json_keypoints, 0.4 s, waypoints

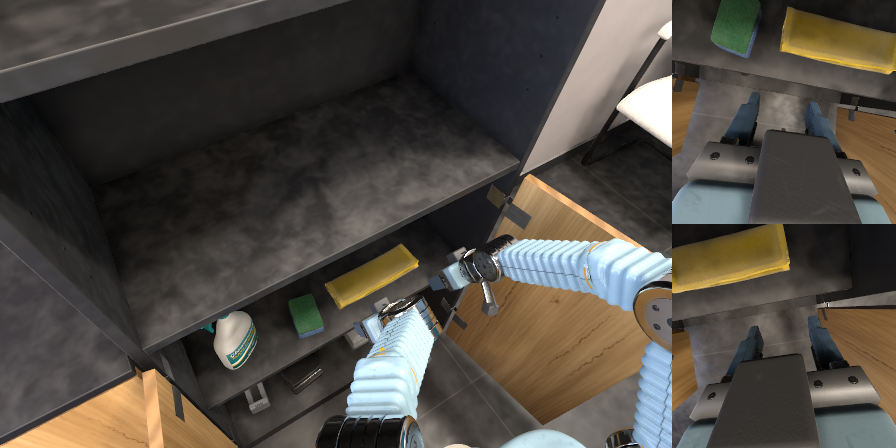R 540 -220 566, 40 0 -92, 0 -100 0, 60. L 537 -12 566, 47 0 -88, 1 -100 0, 60. Camera 242 250 1437, 52 -30 -80, -51 -86 0
{"right": {"points": [492.5, -220.0, 675.6, 540.3, -179.7, 565.6, 540.6, -259.8, 565.6]}, "left": {"points": [480.5, -12.3, 671.7, 537.6, -51.8, 566.0, 537.0, 27.9, 565.9]}}

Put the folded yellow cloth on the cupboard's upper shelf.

{"done": true}
